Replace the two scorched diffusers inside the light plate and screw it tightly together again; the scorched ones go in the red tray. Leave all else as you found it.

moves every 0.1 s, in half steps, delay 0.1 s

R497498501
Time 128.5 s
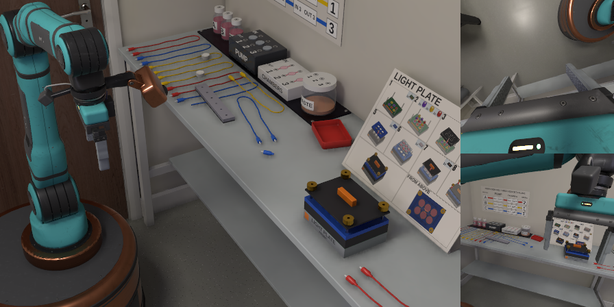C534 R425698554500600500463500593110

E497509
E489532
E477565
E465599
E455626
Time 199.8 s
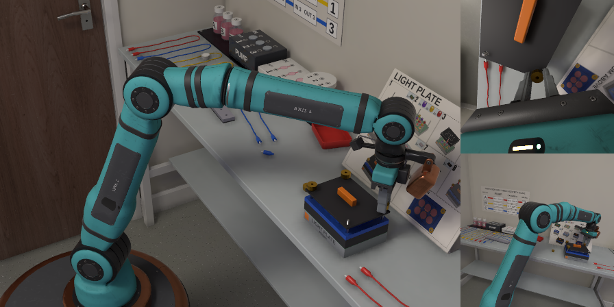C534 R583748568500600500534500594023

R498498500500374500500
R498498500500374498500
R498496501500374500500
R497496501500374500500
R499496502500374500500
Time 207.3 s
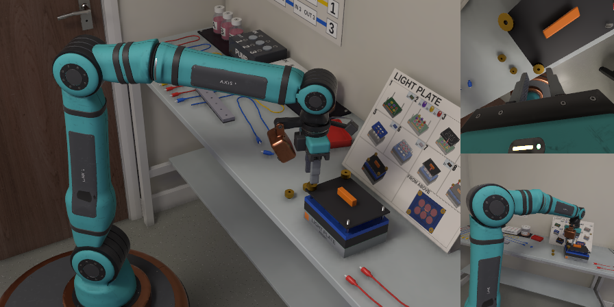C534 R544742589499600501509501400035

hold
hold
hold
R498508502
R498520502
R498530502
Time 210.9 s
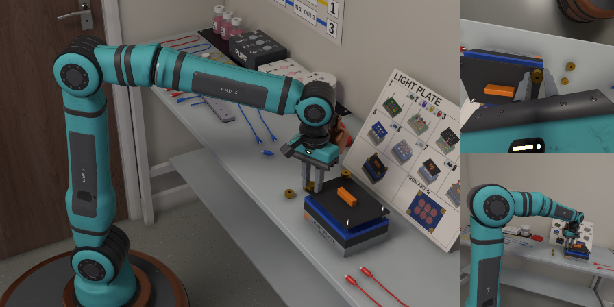C534 R544749589501600500418501557024

R498496501500374500500
R498496501500374500500
R498496500500374500500
R498496500500376500500
R497496501500376500500
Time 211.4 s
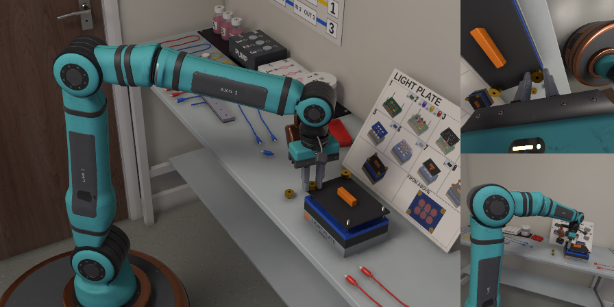C534 R544749589501600500408501460024

R497496501500376500500
R499496502500394500500
R498496501500438500500
R498496501500476500500
hold
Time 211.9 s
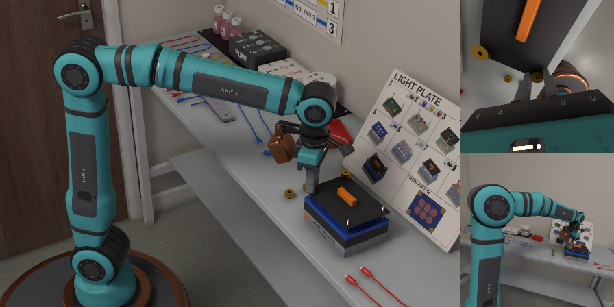C534 R544749589500600501462501407024

hold
hold
R498496501500514500510
R498496501500534500500
R498496501500570500500
R498498501500600500500
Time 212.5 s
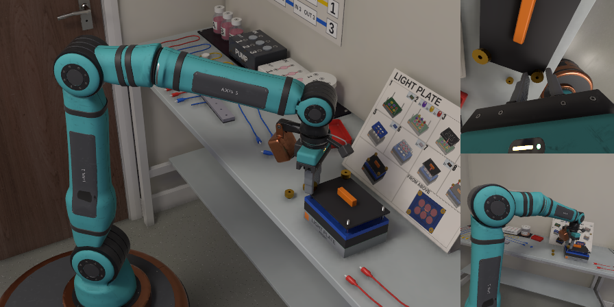C534 R544749589500600501451501413034

R497498502500620500500
R496498501500626500500
R497496501500626500500
R498496499500626500500
R498498500500626500500
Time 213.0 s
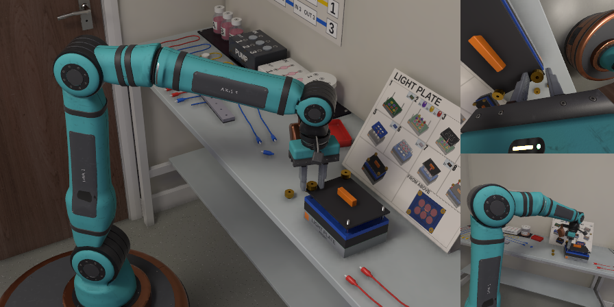C534 R544749589500600500400500490034

R496498502500626500500
R497498503500626500500
R496496502499626498500
R498496501499626498500
R497496500499626499500
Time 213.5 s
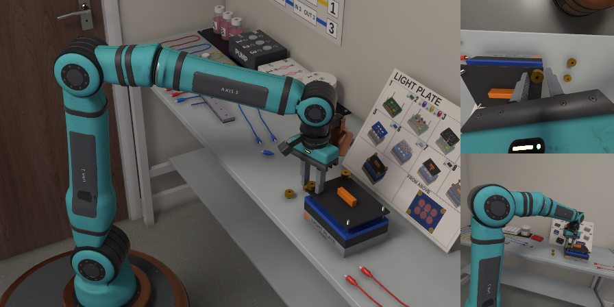C534 R544749589500600500440500580034

R497498501500626500500
R497498501500626500500
R498498502500626500500
R498498502500626500500
R498498501500626500500
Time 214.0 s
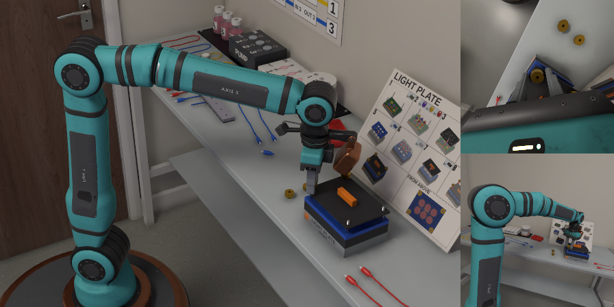C534 R544749589500600500536500593034

R498496501500626500500
R498496501498626501500
R496496502499626502500
R497498501500626500500
R498498501500626500500
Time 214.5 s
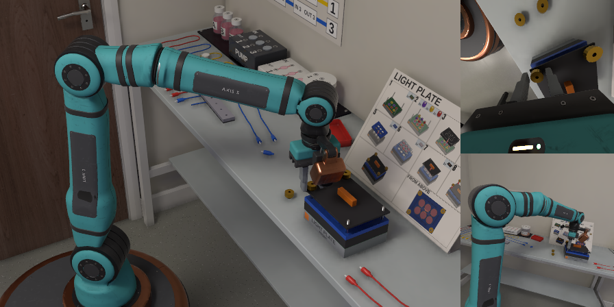C534 R544749589499600500598501518034

R498498502500626500500
R498498502498626500500
R498496501498626501500
R498496501500626500500
R497498500500598500500
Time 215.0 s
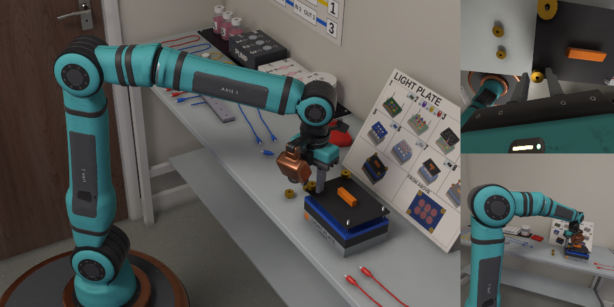C534 R544749589500600500567500426034

R497498500500554500500
R497498501500518500500
hold
hold
R497496501500496500466
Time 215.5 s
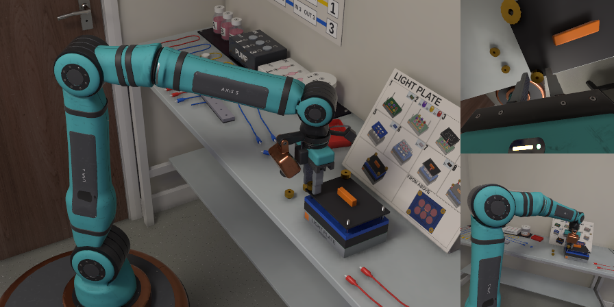C534 R544749589500600500537500407034

R497496501500484500500
R497498501500466500500
R497498501500432500500
R497498501500400500500
R497498501500380500500
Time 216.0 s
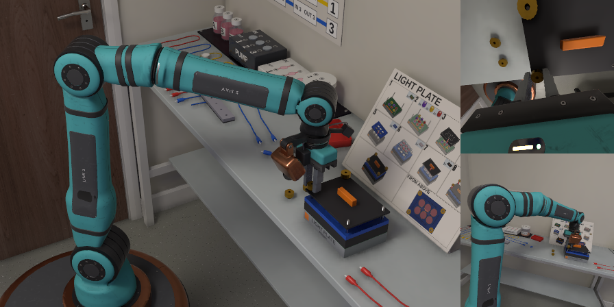C534 R544749589500600500563500422023

R497498500500374500500
R498498501500374500500
R498498501500374500500
R498498500500374500500
R498498500500374500500
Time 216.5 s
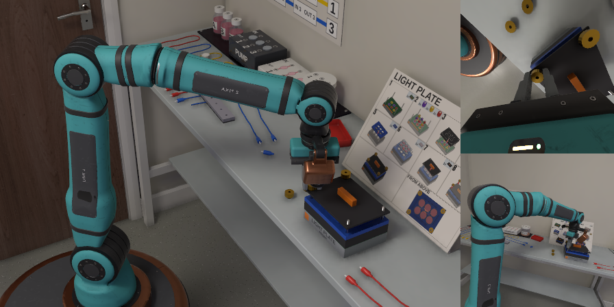C534 R544749589500600500599500512023

R498498500500374500500
R497498501500374500500
R497498500500374500500
R499498501500374500500
R498498501500374500500
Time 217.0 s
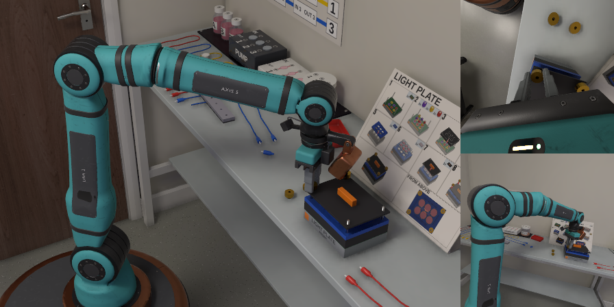C534 R544749589500600500542500591023

R498498501500374500500
R498498500500374500500
R498498500500374500500
R498498501500374500500
R497498501500374500500
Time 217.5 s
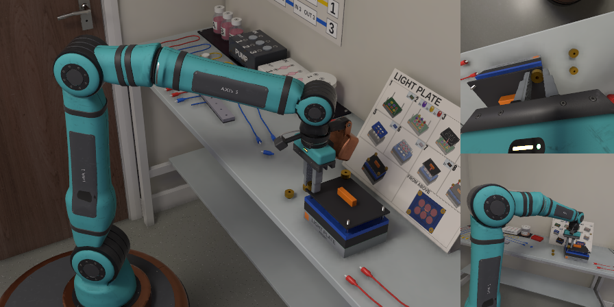C534 R544749589500600499445501584023

R499498502500374500500
R498498501500374500500
R498498501500372500500
R498498501500372500500
R498498502500374500500
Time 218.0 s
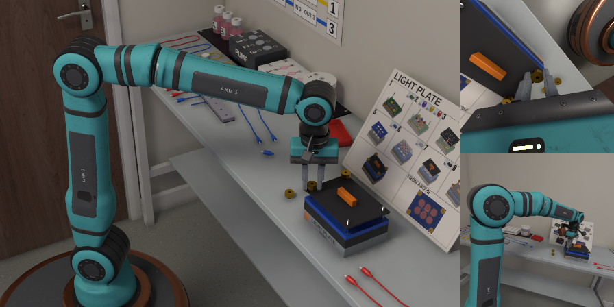C534 R544749589501600500400501496023

R498498502500374500500
R497498501500374500500
R497498501500374500500
R499498501500402500500
R498498501500446500500
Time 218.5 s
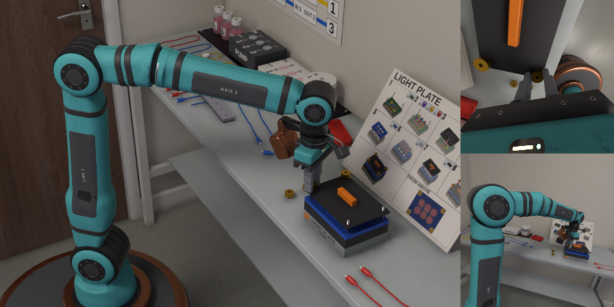C534 R544749589500600500450500413023

hold
hold
hold
R498498501500514500510
R498498501500534500500
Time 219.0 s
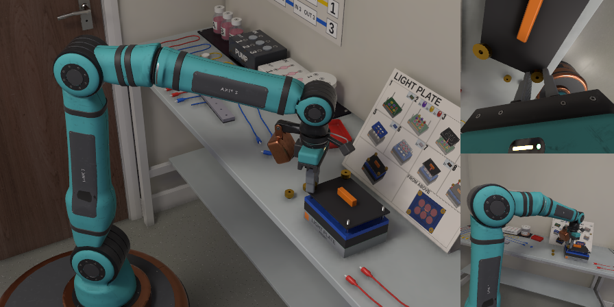C534 R544749589500600500463500407025

R496498502500570500500
R496498502500600500500
R497498502500620500500
R497498500500624500500
R497498501500626500500
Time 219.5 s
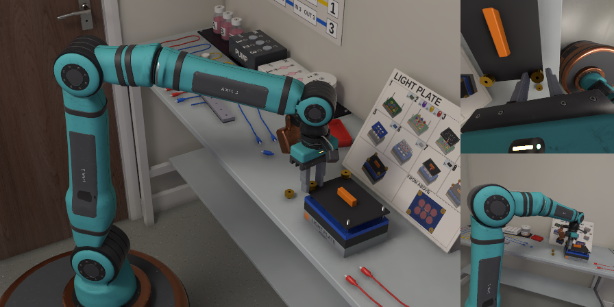C534 R544749589500600500412500452033

R497496501500626500500
R498496502500626500500
R498496500500626498500
R498498500500626498500
R496498502499626498500
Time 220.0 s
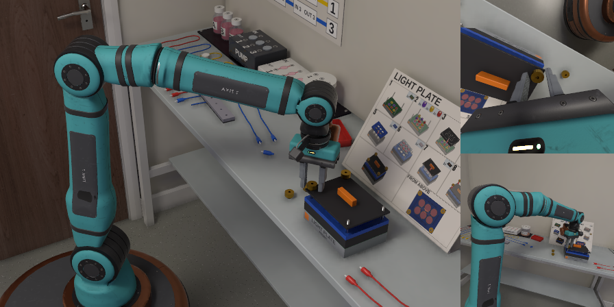C534 R544749589500600500413500549033

R497498502500626500500
R497496500500626500500
R497496501500626500500
R497498501500626500500
R498498502498626500500
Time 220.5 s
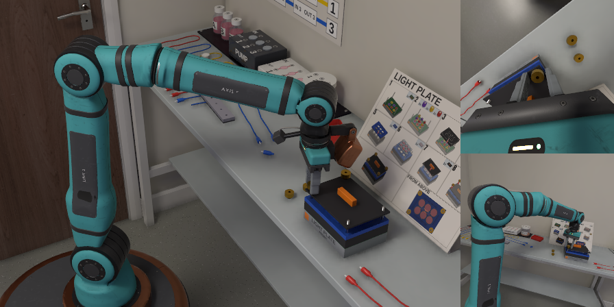C534 R544749588500600500496500600033

R498498500498626500500
R498496501500626500500
R496496502500626500500
R497498502500626500500
R497498503498626499500
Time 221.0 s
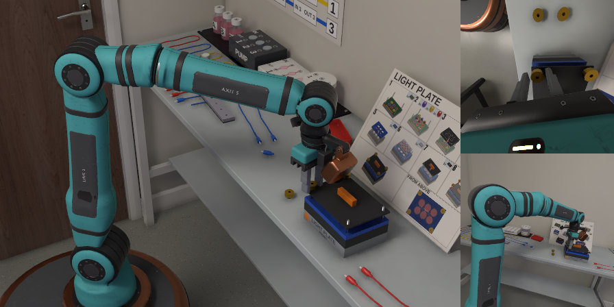C534 R544749588499600500583500556033

R497498501498626499500
R498496501500626500500
R498498500500626500500
R498498500500624500500
R498498501500590500500
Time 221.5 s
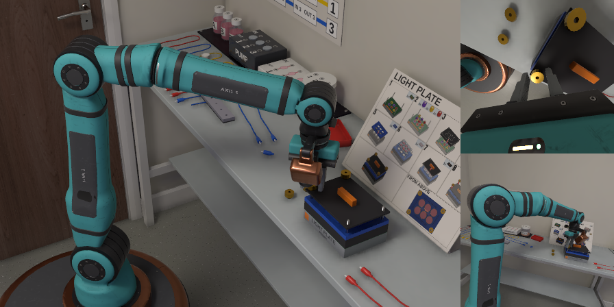C534 R544749589500600500591500458033

R498496501500546500500
hold
hold
hold
R497498503500486500467
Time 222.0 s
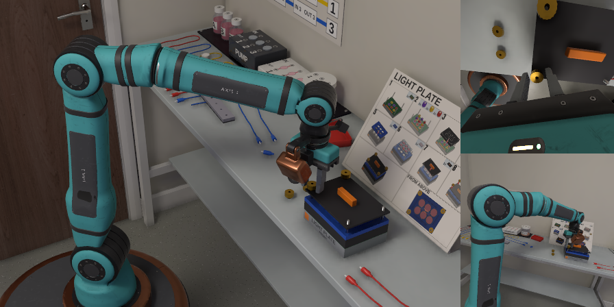C534 R544749588500600500574500433033

R497498503500466500500
R497498503500430500500
R497498500500400500500
R498498501500380500500
R498496501500376500500
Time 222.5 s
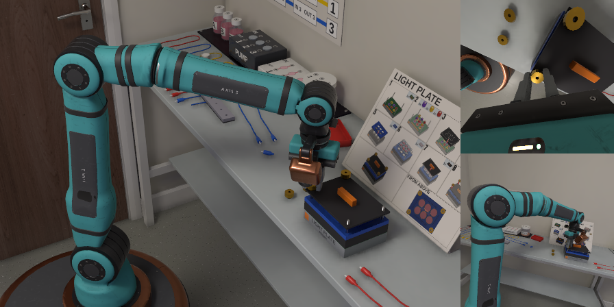C534 R544749589500600500597500475024

R498496500500374500500
R498496500500374500500
R498496499500374500500
R497496501500374500500
R497496500500374500500
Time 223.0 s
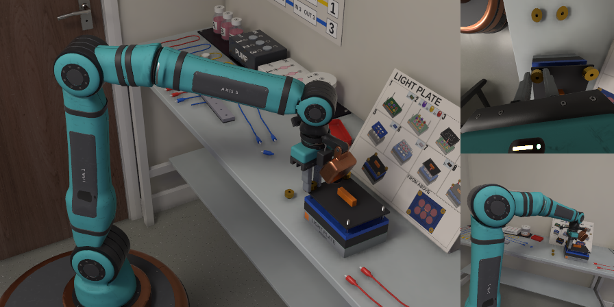C534 R544749589500600500579500562024

R498496501500374500500
R498496501500374500500
R498496501500374500500
R498496500500372500500
R498496500500372500500
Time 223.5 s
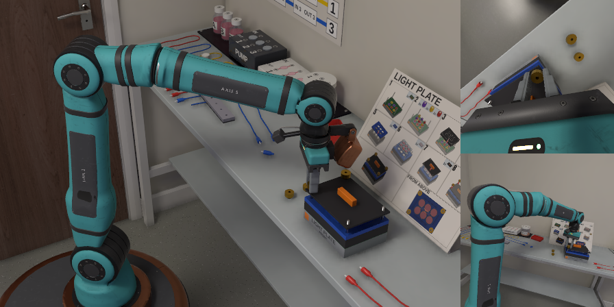C534 R544749589500600500479500598024

R497496501500374500500
R499496502500374500500
R499496501500374500500
R498496501500374500500
R498496501500374500500
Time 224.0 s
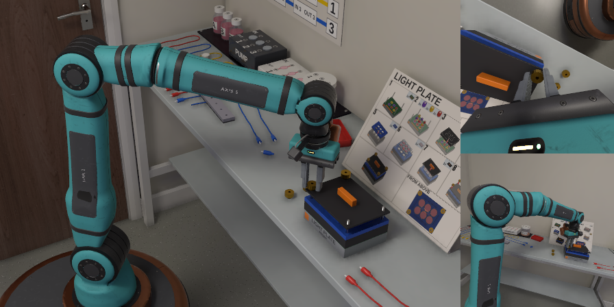C534 R544749589500600500405500533024

R498496500500374500500
R498496502500374500500
R498496502500374500500
R497496501500374500500
R497496501500376500500
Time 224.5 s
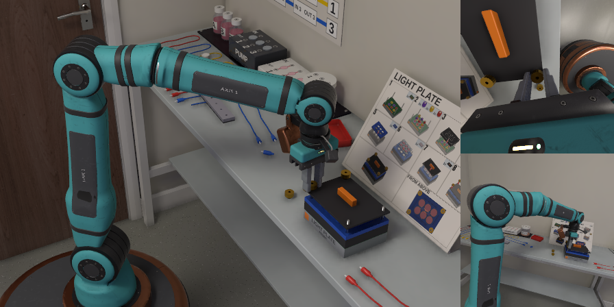C534 R544749589500600500423500437024

R499496501500410500500
R498496501500454500500
hold
hold
hold
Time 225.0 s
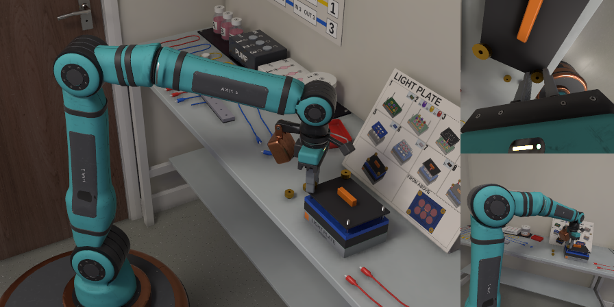C534 R544749589500600500463500407024

R498496501500514500510
R498496501500534500500
R496498502500570500500
R496498502500600500500
R497498502500620500500
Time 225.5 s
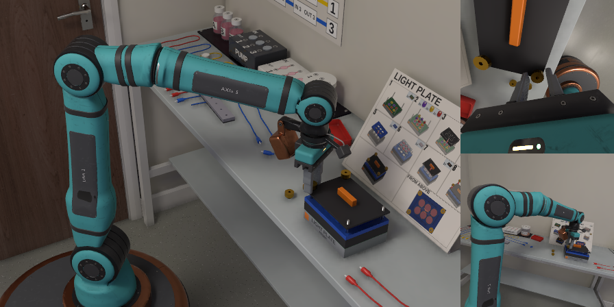C534 R544749589500600500438500422034

R499496501500626500500
R497498501501626498500
R497498501501626498500
R496498499500626500500
R498496500500626500500
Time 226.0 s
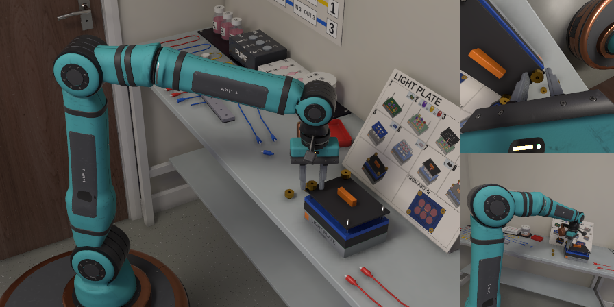C534 R544749589500600500401500511034

R498496500500626500500
R496496502499626498500
R497498502499626498500
R499498501500626500500
R497498501500626500500
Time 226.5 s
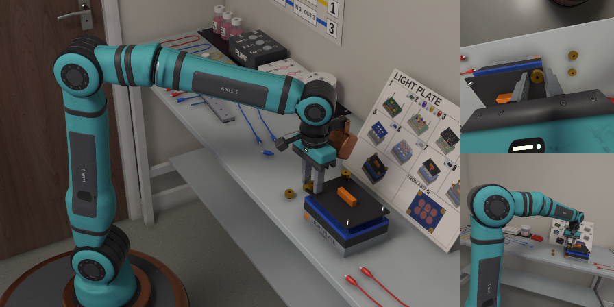C534 R544748589500600500457500590034

R497498501500626500500
R496496501498626500500
R498496502500626500500
R498498501500626500500
R498498501500626500500
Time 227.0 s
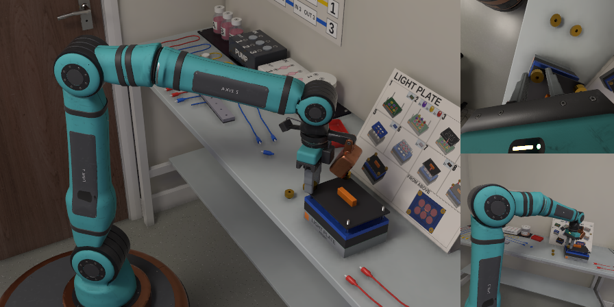C534 R544748589500600500554500584034

R497498500498626501500
R497496500497626500500
R497498501498626499500
R497496503500626500500
R498498502500626500500
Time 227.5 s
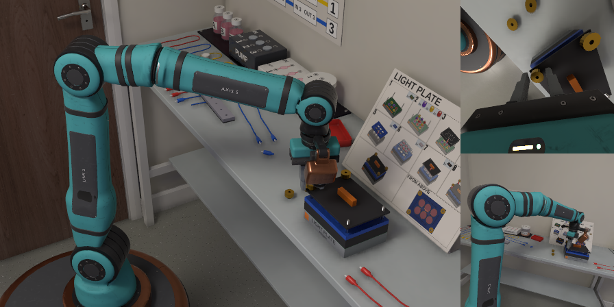C534 R544749588500600500600500498034

R498498502500624500500
R498498501500590500500
R498496501500546500500
hold
hold
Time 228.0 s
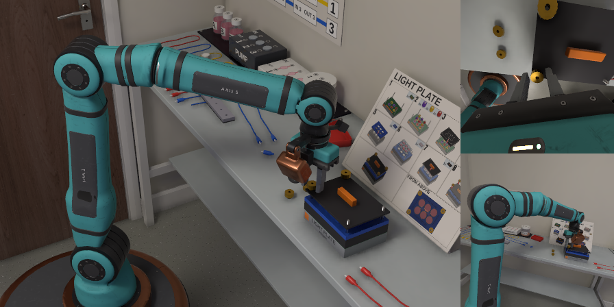C534 R544748589500600500574500433034

hold
R496498501500484500466
R496498501500466500500
R496498501500430500500
R498496501500400500500
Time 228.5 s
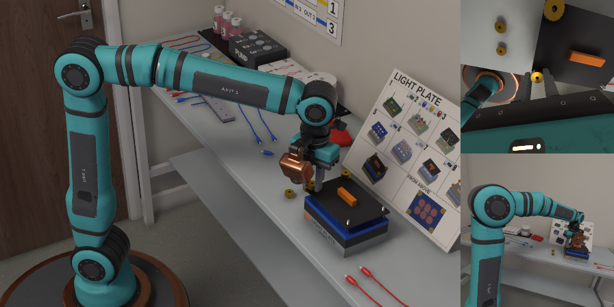C534 R544749589500600500583500444023

R498496501500380500500
R498496501500374500500
R498496500500374500500
R498496500500374500500
R498496501500374500500
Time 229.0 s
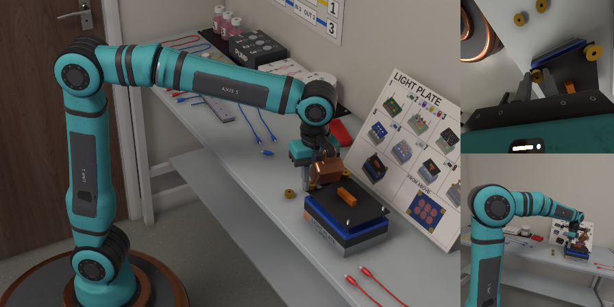C534 R544749589500600500594501535023

R497496501500374500500
R497496500500374500500
R498496501500374500500
R498496501500374500500
R498496501500374500500
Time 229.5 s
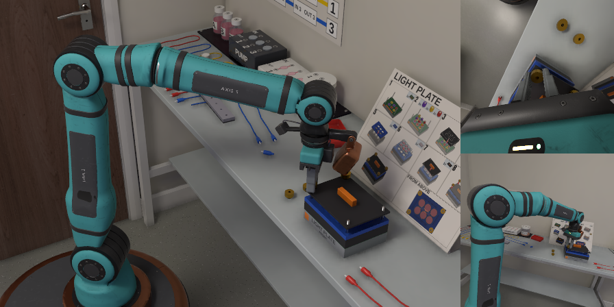C534 R544748589500600500519500598023

R498496500500374500500
R498496500500374500500
R497496501500374500500
R497496501500374500500
R499496501500372500500
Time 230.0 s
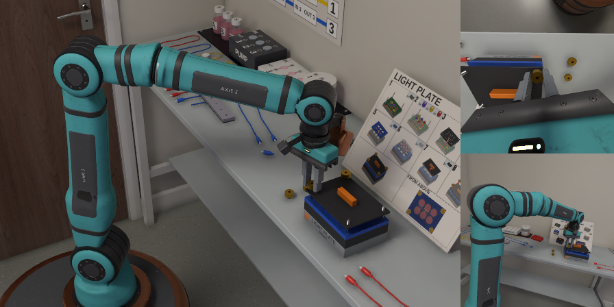C534 R544748589500600500426500568023

R498496501500372500500
R498496501500374500500
R498496500500374500500
R498496500500374500500
R498496502500374500500
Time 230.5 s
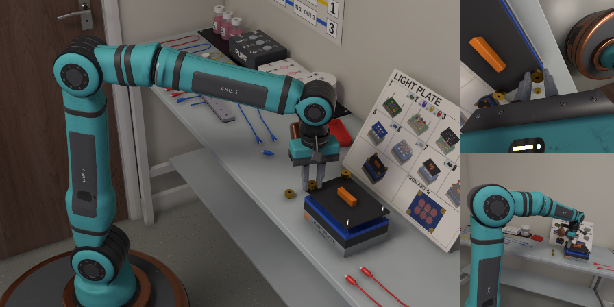C534 R544748589500600500404500472023

R497496501500374500500
R497496501500376500500
R499496501500410500500
R498496501500454500500
hold
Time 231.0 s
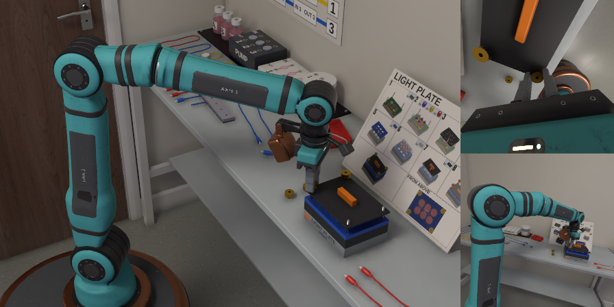C534 R544748589500600500461500408023

hold
hold
R498496501500514500510
R498496501500532500500
R498496501500568500500
R496498502500600500500
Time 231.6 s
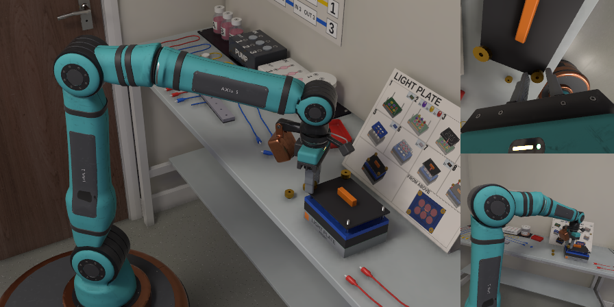C534 R544748589500600500455500410033

R497498502500620500500
R496498501500626500500
R497498500500626500500
R497496501500626500500
R498496500500626500500
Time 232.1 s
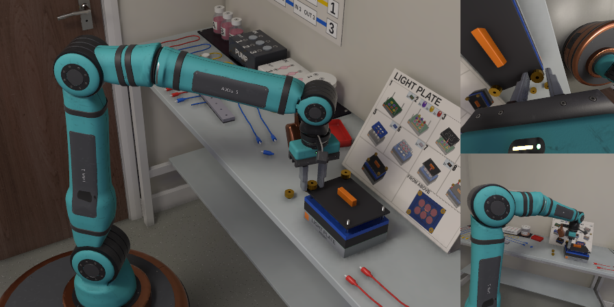C534 R544748589500600500402500480033

R498496500500626500500
R498498500500626500500
R496498502499624498500
R497498502499624498500
R496496502499626499500
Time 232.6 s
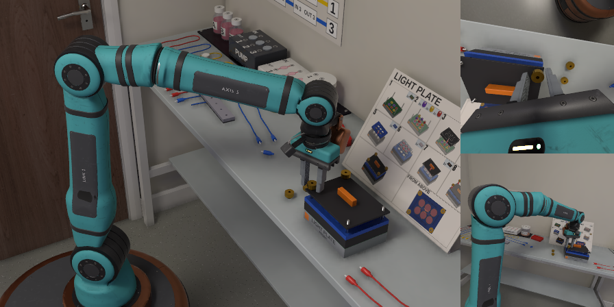C534 R544748588500600500431499572033

R499498502500626500500
R497498501500626500500
R498498502500626500500
R496496500500626500500
R498496501500626500500
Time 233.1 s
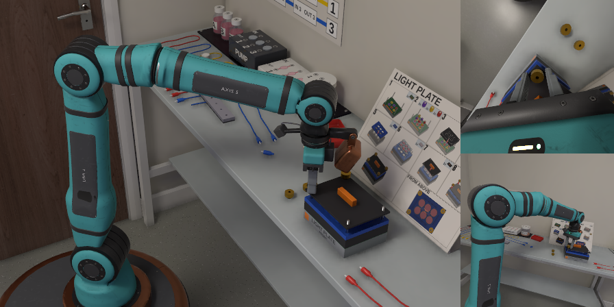C534 R544748589500600500525500597033

R498498501500626500500
R498498501498626501500
R499498502499624502500
R497496501500624500500
R497496501500626500500
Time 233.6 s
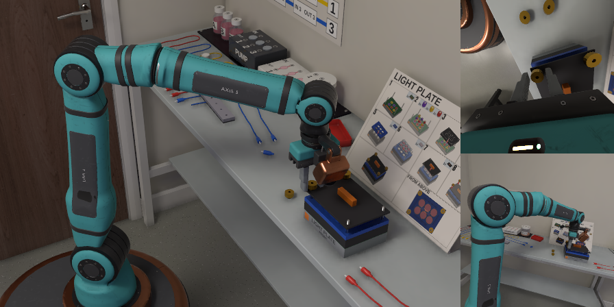C534 R544748588500600500596500530033

R496496502500626500500
R498498502498622500500
R498498501498588501500
R498498501500546500500
hold
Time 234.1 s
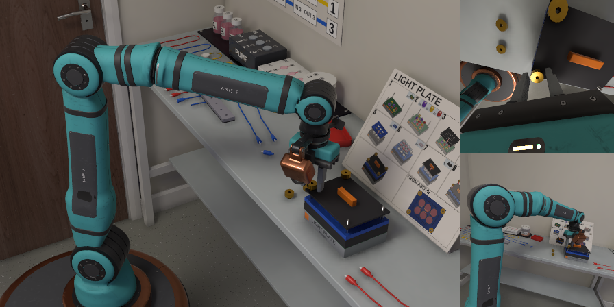C534 R544748589500600500580500440033

hold
hold
R498496501500486500467
R497496500500468500500
R497498500500432500500
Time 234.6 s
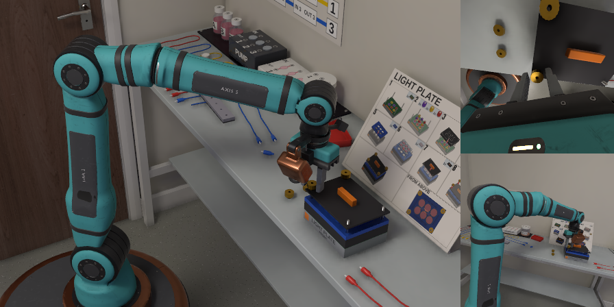C534 R544748589500600500577500436027

R497498500500400500500
R498498501500380500500
R498498501500374500500
R498498500500374500500
R498498500500374500500
